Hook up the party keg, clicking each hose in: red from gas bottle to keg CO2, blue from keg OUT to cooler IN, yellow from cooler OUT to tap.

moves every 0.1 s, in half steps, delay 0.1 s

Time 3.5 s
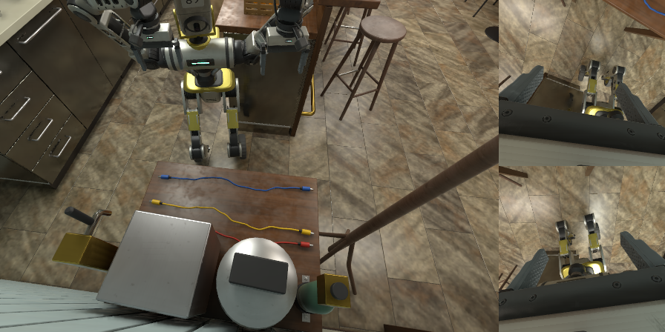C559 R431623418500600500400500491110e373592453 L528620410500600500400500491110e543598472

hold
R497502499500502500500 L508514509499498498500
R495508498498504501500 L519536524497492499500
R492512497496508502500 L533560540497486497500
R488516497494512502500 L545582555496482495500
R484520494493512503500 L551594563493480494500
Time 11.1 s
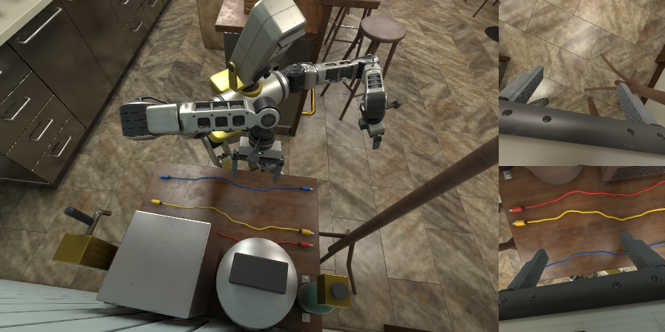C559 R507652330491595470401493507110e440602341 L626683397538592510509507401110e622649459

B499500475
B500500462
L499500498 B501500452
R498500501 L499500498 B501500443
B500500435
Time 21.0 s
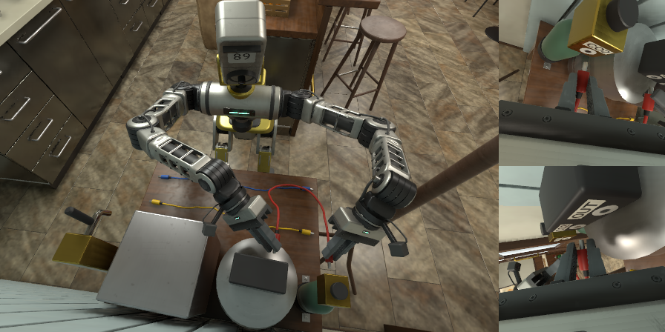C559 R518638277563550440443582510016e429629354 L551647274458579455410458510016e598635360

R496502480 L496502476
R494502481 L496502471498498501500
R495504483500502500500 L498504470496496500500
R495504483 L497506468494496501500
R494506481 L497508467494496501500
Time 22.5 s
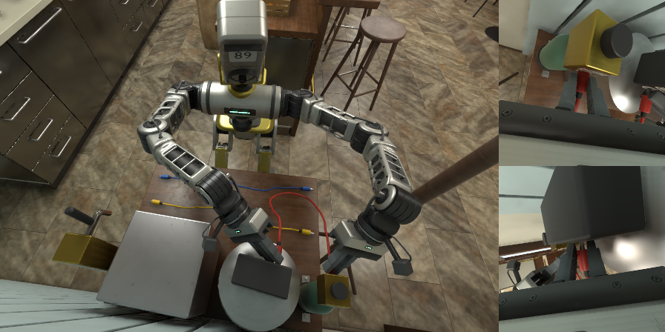C559 R519639270563550441444582510016e436632352 L550647267458579455410457510016e590634354

R481498491499502503500 L502500499
R489496500499500503500 L502498504
R497494508498498501500 L501496508
hold
R505496507 L501496508
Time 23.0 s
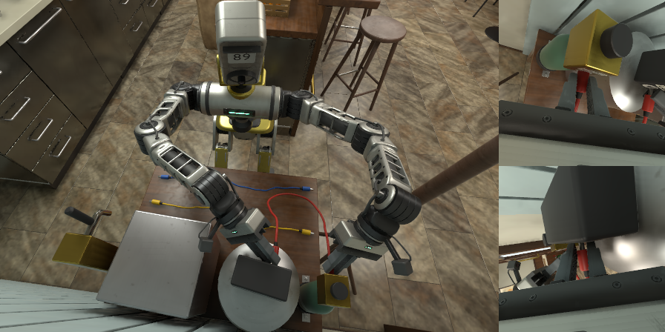C559 R517638270563550441443582509016e433632352 L550647267458579455410458509016e591634355

hold
L501496508503502501500
hold
hold
hold
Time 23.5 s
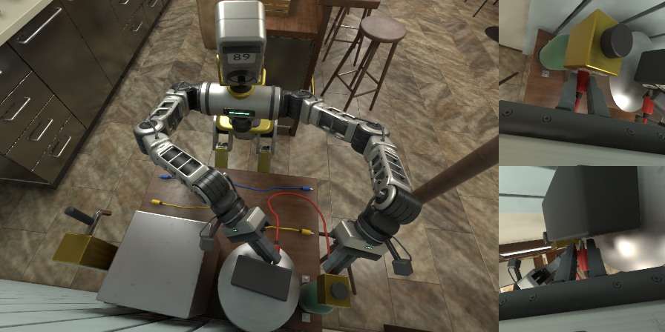C559 R518638271564550441443582509016e434631352 L550647267458579456410458510016e591634355

R499498503 L499496509
hold
L501496508502502499521
hold
L500496504500500500500
L499500498
R499502498 L506490504
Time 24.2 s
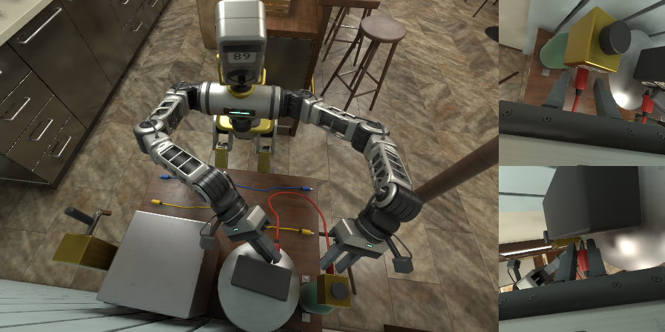C559 R518638272564550441443582508016e434631352 L550646268458579456410458510037e591634355

L517464519e506478513
L524436531499500503500
L524412535496500506500
L505402528493502509500
L471402513489502511500
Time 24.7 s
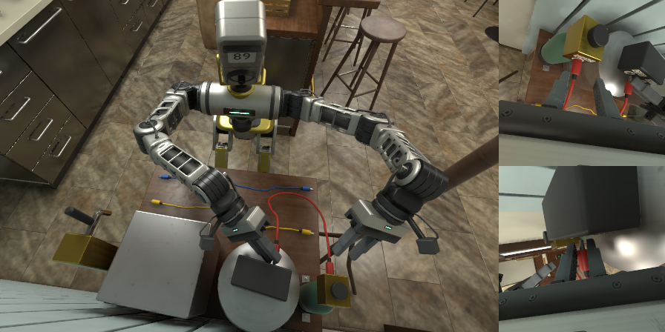C559 R518638271564550441443582508016e433631352 L555630274455577454411455511037e593628359

L435418495487502516463
L408442483484502520500
L398472470483502520500
L394494461484502518500
L404514454488502514500
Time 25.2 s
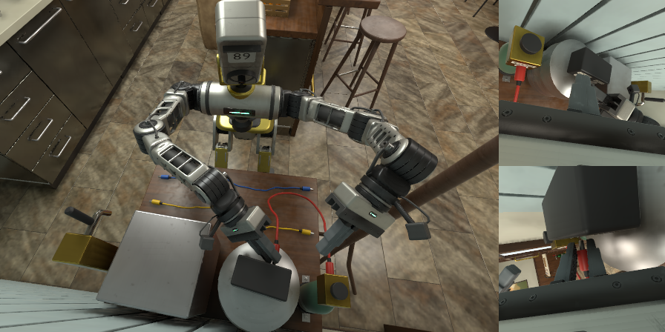C559 R518638271564550441443582508016e433631352 L534614271443562446420443520000e585623356

L420530451
L443540457
L467544473
L487540486502500499500
L499534492503500497500
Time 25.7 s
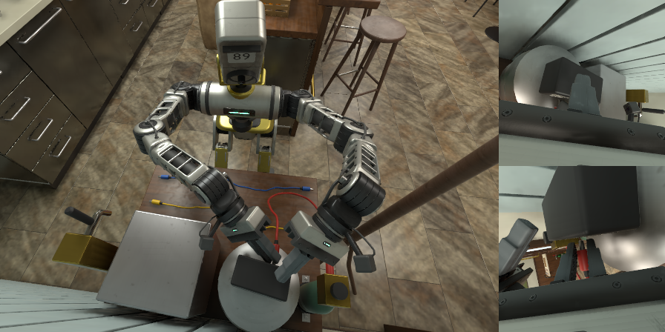C559 R518638271564550441443582508016e433631352 L517624261440558445423441522000e575627349

L499530494503500497500
L501534493507500495500
L501540493508500494500
hold
R500502496503500501500 L501542491
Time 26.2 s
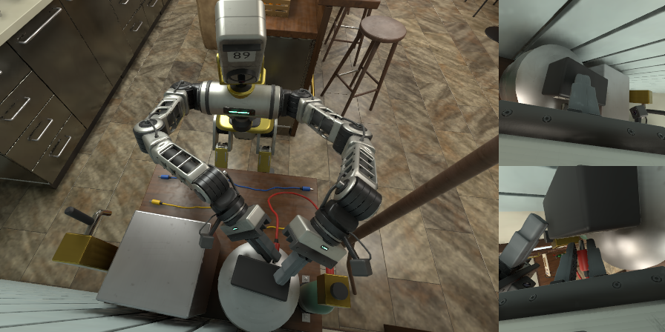C559 R517638272564550441443582508016e433631352 L517626260440558445422441522000e575629348

R500502496
hold
hold
hold
R499504487500504500500
R495506478500510500500
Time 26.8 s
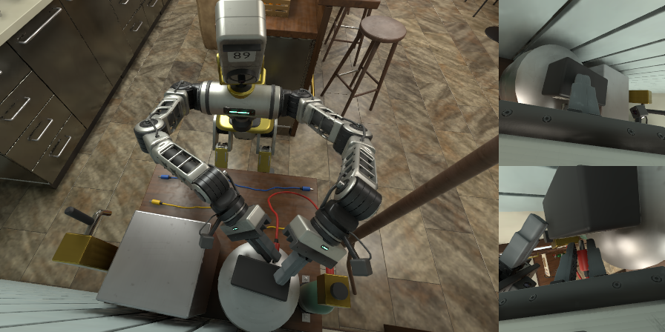C559 R517638272563550441443582509016e434631352 L517626260440558445422441522000e575629348

R486508467500512500500
R478510459497512499500
R469512448494514501500
R463512440494514501500
R462514438494514502500
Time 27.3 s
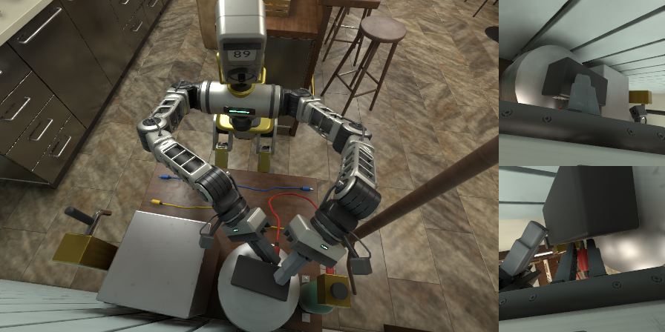C559 R517638270560550438444582512016e436631352 L517626260440557444422441522000e574629348

R467512442494512502500
R481508460496506502500
R496504480498500501500
R503502492497498499500
R507502497497496499500
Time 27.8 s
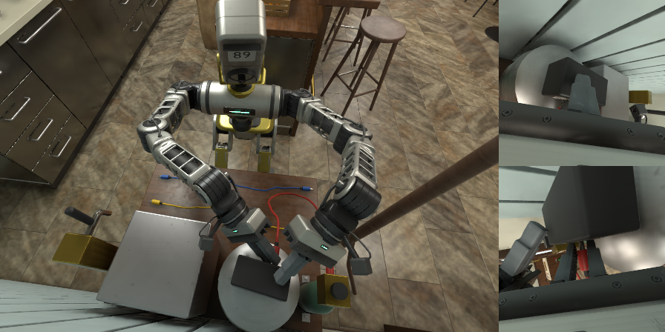C559 R517638270561551440444582512016e436631352 L517626260440558444422441522000e575629348

R508502499 L501542491
L501542491508500492500
hold
hold
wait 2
R501506493
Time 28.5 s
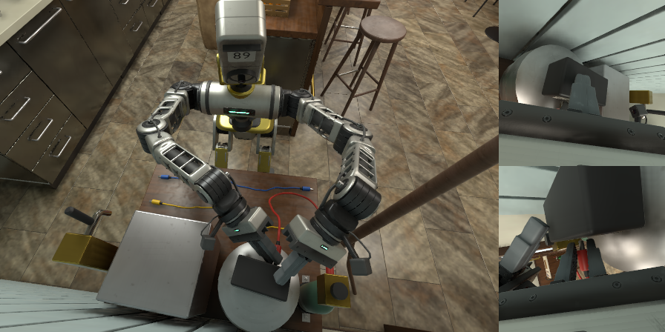C559 R518638271563550440444582510016e435631352 L517626260441558444422441522000e575629348

R501506491
hold
R502504495
hold
hold
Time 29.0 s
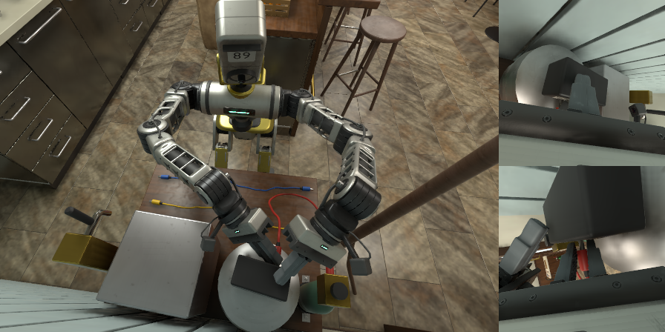C559 R518638270563550440444582510016e436632352 L517626260441558444422441522000e575629348

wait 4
R501506491500508500500
R497508484500514500500
R486510467498514501500
R472512449496514502500
R462514436494516501500
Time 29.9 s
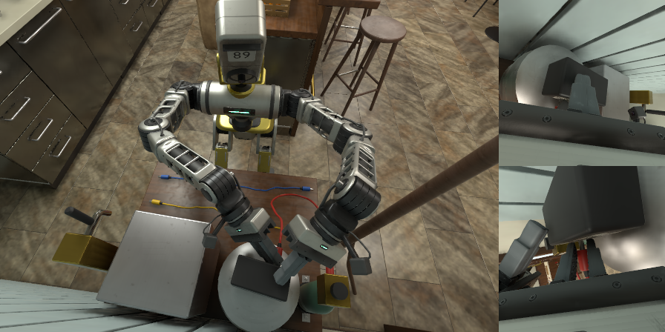C559 R519638270559550437445582514016e437630352 L517626260441558444422441522000e575629348

R456516427492518501500
R455516426
R458516431
R475512456496508502500
R495506483498498501500
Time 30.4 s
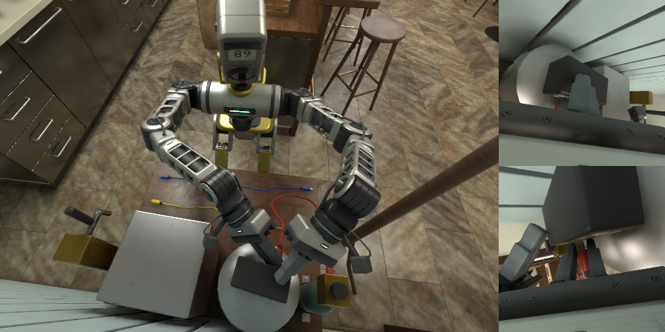C559 R519638269558550436445582514016e438631352 L517626260441557443422442522000e575629348

R502504495500496500500
R507504501500496500500
R507504501
hold
hold
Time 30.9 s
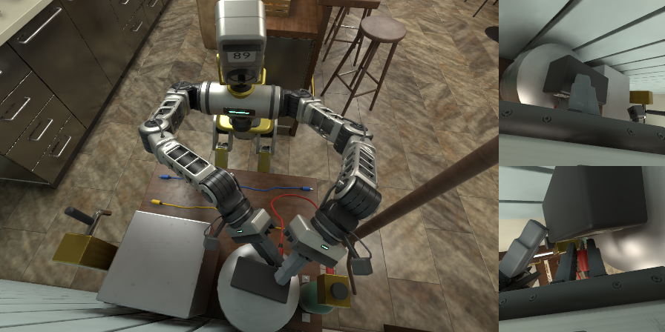C559 R519638269560550438445582512016e437631352 L517626260441558444422441522000e575629348

hold
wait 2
L498516496504500498500e500496500
L496496502501502502500e502490506
L496492502
L500490504
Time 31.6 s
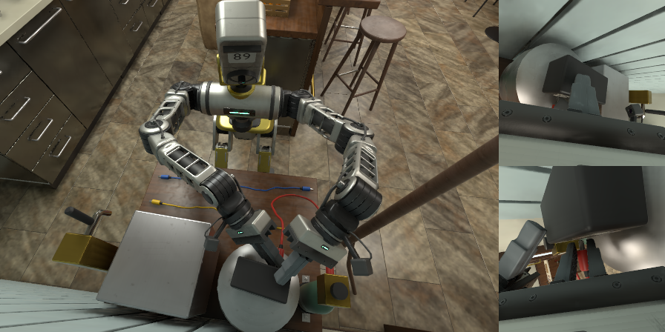C559 R519639269560550438444582512016e437631352 L517625260440557444423440522000e576628349

R500498500500502500500 L513494520503502501500
R501500497500504500500 L529496538504506505524
R502502499500504500500 L534500549507508506500
R499502498500504500500 L530510550507510506500
R497500497500504500500 L524518551507510506500
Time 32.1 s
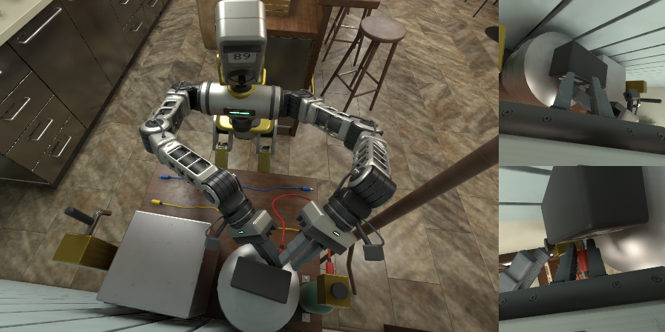C559 R520639269559550436445582514016e437630352 L523624269436557449426437523024e583629352

L522524551508510508500
R500500500498502501500 L515530550508510508500
L505538543507510506500
L491546530506510504500
L478548516506508504500
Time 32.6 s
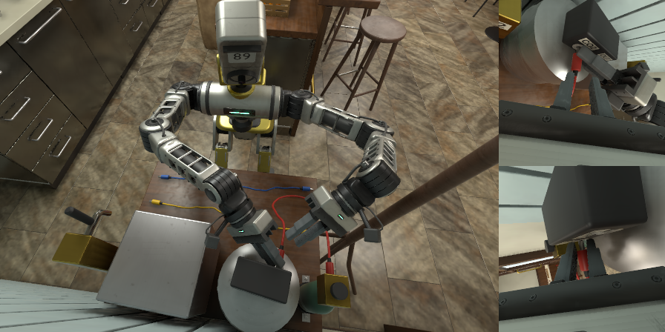C559 R519639269557550435445582514016e437630353 L526632282428556459432432526024e597636358

L473540503
L474528496
L484514494
hold
hold
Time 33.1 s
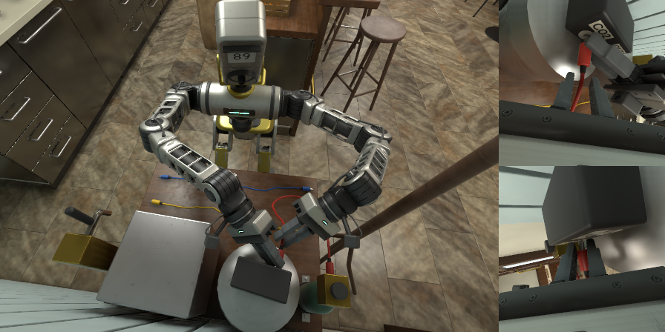C559 R519639268557550435445582514016e437630353 L521640282426556462434430526024e597641357

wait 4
R499498503
hold
hold
hold
R501500502
L500500500500500500476
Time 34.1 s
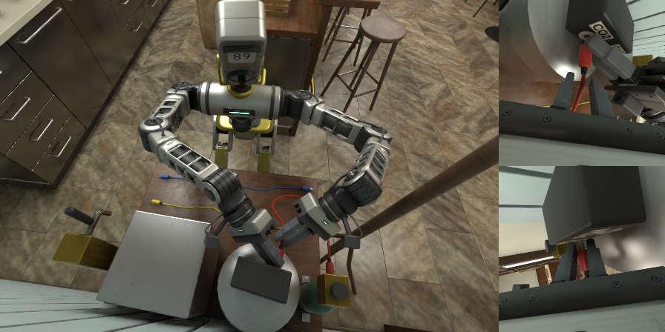C559 R519638269557550435445582514016e437630353 L521640282426556462433430526024e597640357

R500500500
hold
hold
R501500502502500499500
hold
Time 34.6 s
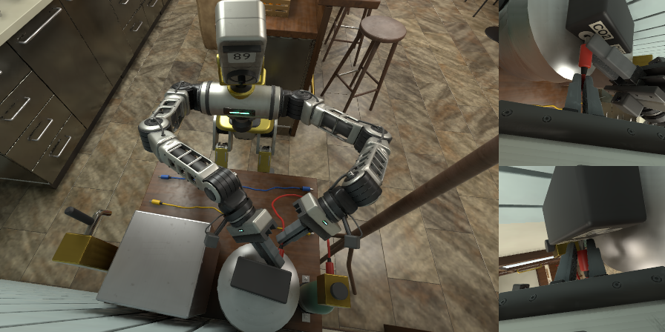C559 R519638269557550435445582514016e437629353 L521640282426556462434430526005e597640357

R500500500500500500510
R500500500500500500509
hold
hold
R501500502
R505502511498502501500
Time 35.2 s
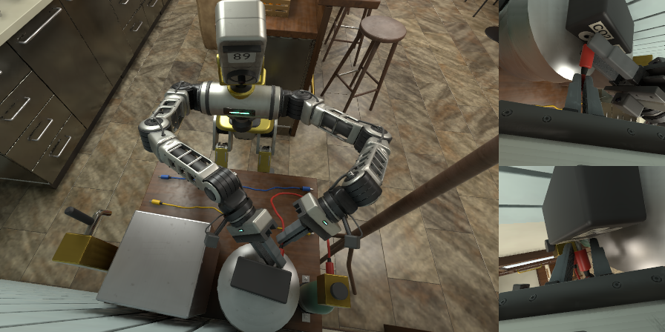C559 R519638269557550435445582515025e437629353 L521640282426556462433430526005e597640357

R507502517498504501500
R507500517498504501500e493480509
R504502514
R501502508500502500500
hold
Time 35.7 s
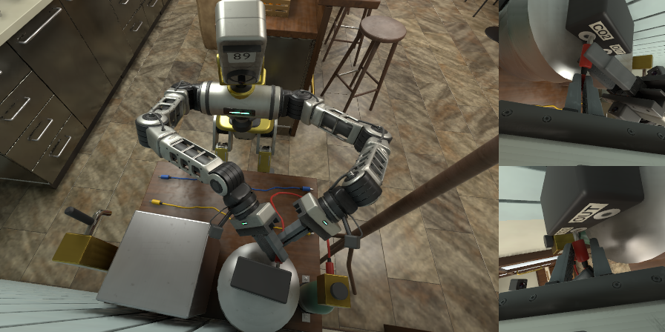C559 R521639273555549433445582515025e435626354 L521640282426556462434430526005e597640357

hold
R500500500500500500475
hold
hold
hold
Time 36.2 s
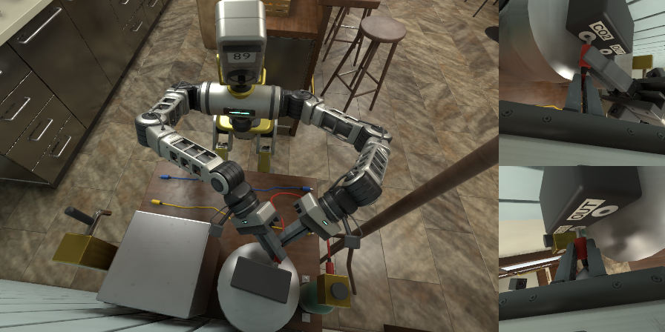C559 R521639273555549433445582515016e435626354 L521640282426556462433430526005e597640357

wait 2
L498502501500500500515
hold
L500500500
hold
L504494500
L517480504
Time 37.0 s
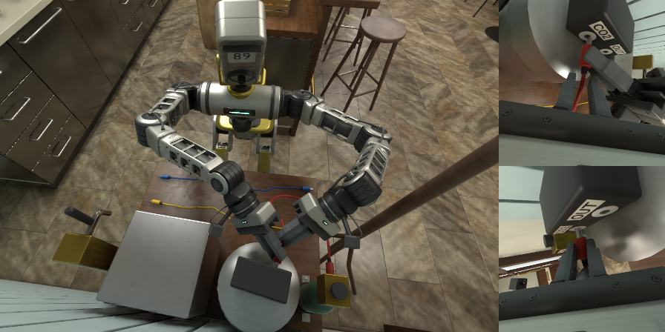C559 R521639273555549433445582515016e435626354 L521640282426556462433430526020e597640357

L527462502498498501500
L526450489494494502500
L517448473493492503500
L504454459490490502500e476474489
L493460449490488502480e467474484
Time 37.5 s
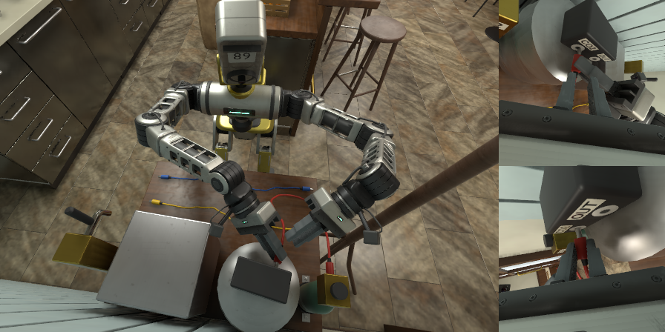C559 R521639273555549433445582515016e435626354 L526630279427553458434430526020e596637357

L485468444491488504500e460480478
L479480440491490504500
L474490439490490502500
L473498446492492501500
L475508461496496502500
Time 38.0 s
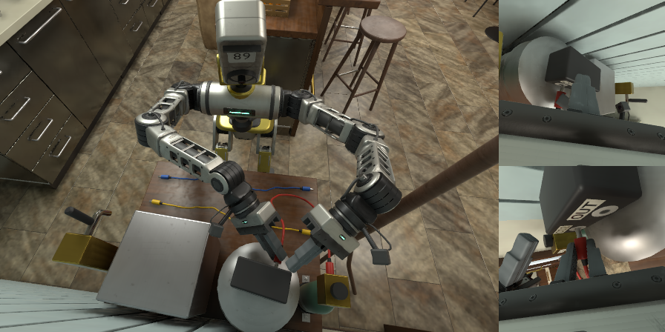C559 R521639273555549433445582515016e435626354 L522622264430547446433430526000e584632351

L481516471498498501500
L491522484501498497500
L499526492503498497500
L499530494505500496500
L501540491508500492500
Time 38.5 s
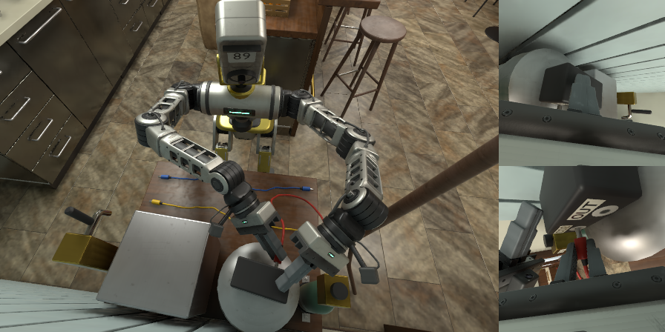C559 R521639273555549433445582515016e435626354 L518625257432546444432431525000e578633348

L501542491
hold
hold
hold
hold
R504506494503498501500
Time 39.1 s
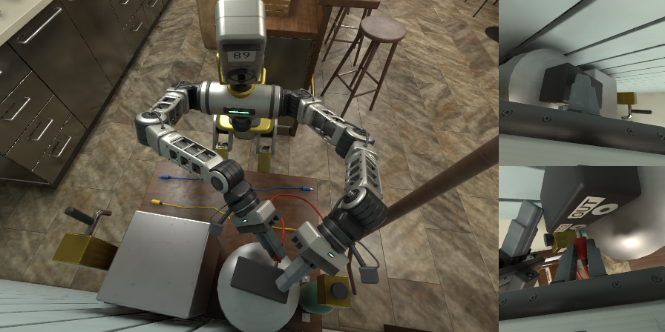C559 R521638273555549432445582515016e435626354 L518625257432547444432431525000e578633348

R508510494504496500500
hold
hold
R501504493
R500504489
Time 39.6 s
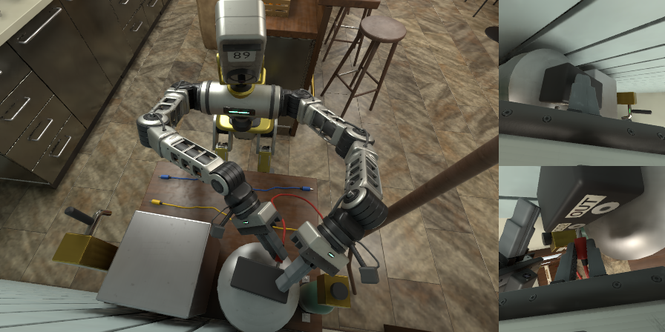C559 R521639273556550434445582515016e436627354 L518625257432547444432431525000e578633348

R493504479500502500500
R485506465500504500500
R477508457500506500500
R469510448498510501500
R464512441496514502500
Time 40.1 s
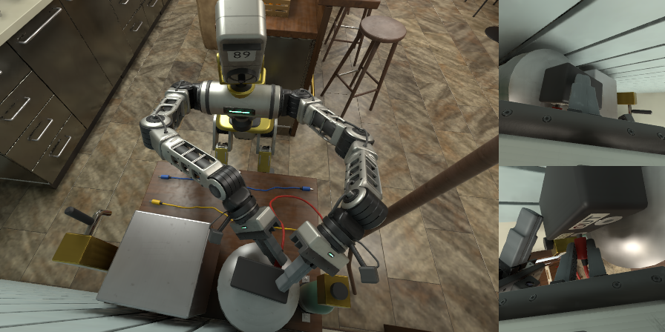C559 R521639270556550434445582515016e438629353 L518625257432546443432431525000e578633348

R459514435496516502500
R460514441 L501542493
R462512447496514502500
R478510464496508502500
R496506485498502501500
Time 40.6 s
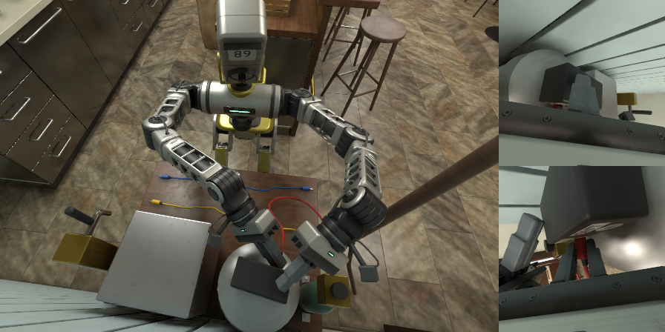C559 R520639269557550434445582515016e439630353 L518625257432546443432431526000e578633348

R503504497500500500500
R508504503503498501500
R508504503
hold
R508504503 L501542491
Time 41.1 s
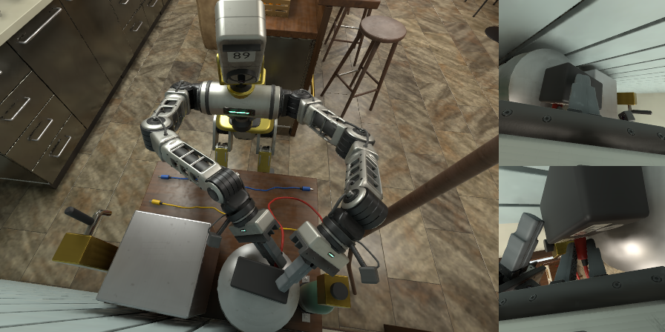C559 R520639269557550435445582515016e439629353 L518625257432547443432431525000e578633348

hold
R511504504500498500521 L501538493
R508504503 L498516496504502498500
R503504497 L498494501499502503500
L499490503
R496498502 L502488506
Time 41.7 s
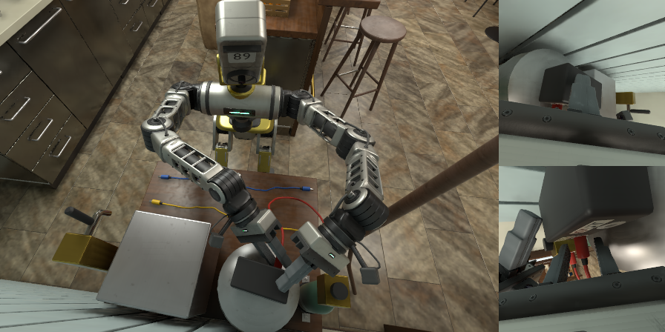C559 R521640269557550435445582515037e439629353 L518625257431545444433430526000e578633348

R482486519503502501500 L519484518502498499500
R462476538503506503500 L538476532504494498500
R439470561506510504500 L556472554507486495500
R419472576512516508500 L566476572509478492500
R405484584515522511500 L568492584513472490500e574478566
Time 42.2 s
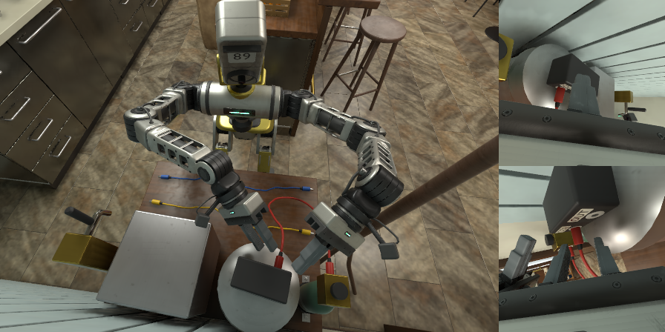C559 R511634279552554434444580521037e429623356 L527619266437549440430431518000e586631353

R401500588519528514500 L563510591519466488500
R396516588522532517500e436458558 L555528594520460487500
R396528588523534518500e444464557 L548540597522458486500
R398538587525536518500e450474552 L544550599522458486500
R397546585525536518500e455482547 L540556598522456486500
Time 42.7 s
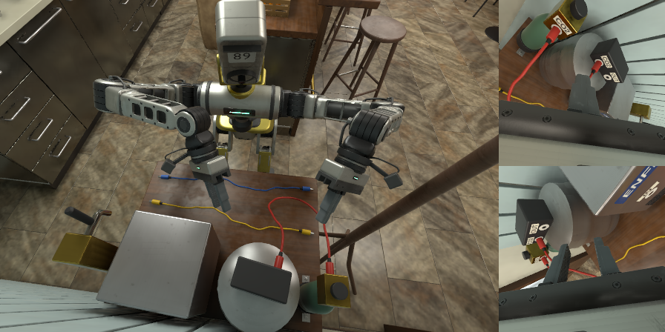C559 R484637303525571434444566550037e409611371 L543625292467566433422440480000e604626371

R399552584526536519500e458488544 L535562598524456485500
R399556584526538519500e463494540 L531566598524456485537
R403562583526538519500e466500536 L528572597524456485500
R405566582526538519500e466504532 L525578594524456485500
R406570581526538519500e468508527 L523584590524454485500
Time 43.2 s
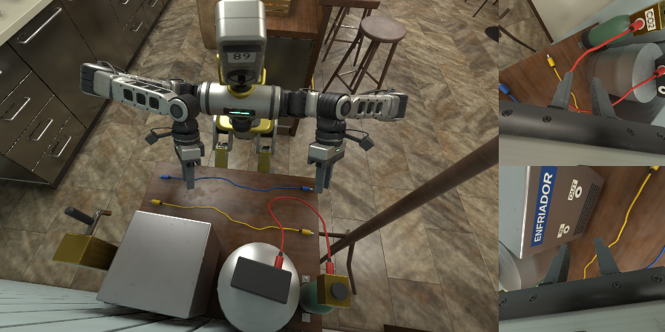C559 R457652327491586450458543580037e397609384 L552643319504581441433459438037e610626380

R408572581528538519500e468512522 L520588587524454485500
R410576580528538519500e470516517 L514594579526454485500e485486485
R414580578526538519500e474520511 L511600571526454485500e475474482
R419586574526538519500e477526501 L507606562526452485500e464466476
R427588568525538518500e482530493 L505608552524454485500e459478459
